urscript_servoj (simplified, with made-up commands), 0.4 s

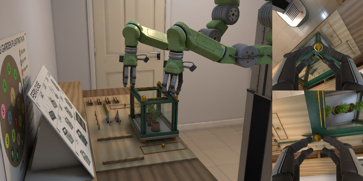R joints -14 43 31 33 131 131 63, 674 -54 227, 8 -1 -100, 12 99 0, 28, tips 18 -22 146, 18 22 146, -18 21 147, -18 -21 146. L joints -4 -11 88 38 61 -144 -70, 530 155 227, 7 -6 -100, 68 74 0, 27, tips 18 21 147, 18 -22 146, -18 -21 146, -18 21 147. Torso joints 843. Base. Camera 942 1194 550, -23 -93 -27, -97 24 -1
right: servoj([-0.2528, 0.7572, 0.5492, 0.5840, 2.2786, 2.2783, 1.1070])
right: rq_move(199)
right: set_thumb([0.018, -0.022, 0.146])
right: set_index([0.018, 0.022, 0.146])
right: set_middle([-0.018, 0.021, 0.147])
right: set_ring([-0.018, -0.021, 0.146])
left: servoj([-0.0626, -0.1942, 1.5350, 0.6713, 1.0646, -2.5212, -1.2245])
left: rq_move(200)
left: set_thumb([0.018, 0.021, 0.147])
left: set_index([0.018, -0.022, 0.146])
left: set_middle([-0.018, -0.021, 0.146])
left: set_ring([-0.018, 0.021, 0.147])
set_torso([0.843])
set_base([0.000, 0.000, 0.0000])

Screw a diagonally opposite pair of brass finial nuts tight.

right: servoj([-0.2448, 0.7589, 0.5573, 0.5713, 2.3519, 2.2890, 0.2200])
right: set_thumb([0.019, -0.021, 0.146])
left: servoj([-0.0706, -0.1934, 1.5353, 0.6729, 0.9600, -2.4898, -0.3788])
left: set_thumb([0.018, 0.022, 0.147])
left: set_middle([-0.018, -0.022, 0.146])
set_torso([0.842])
set_base([0.000, 0.000, -0.0001])
